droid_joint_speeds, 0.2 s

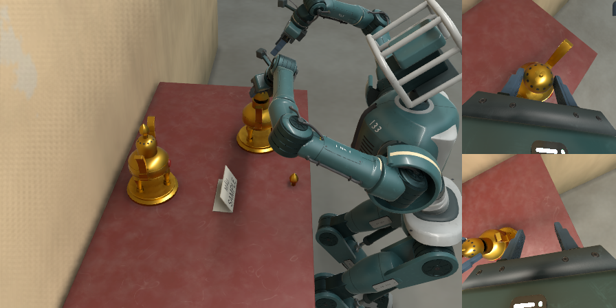R joints 143 73 -110 112 -88 89 42, 452 -366 259, 54 -6 -84, -9 -100 1, 60. L joints 113 8 -92 90 -87 56 33, 467 -155 204, 36 -53 -77, -83 -56 0, 59. Torso joints 252. Base. Camera 279 1133 1021, 17 -75 -64, -98 -22 0

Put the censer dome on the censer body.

[0.00, 0.00, 0.00, 0.00, 0.00, 0.00, 0.00, 0.45, -0.03, 0.00, -0.03, 0.02, -0.05, -0.04, 0.03, 0.55, 0.000, 0.000, 0.000, 0.00]
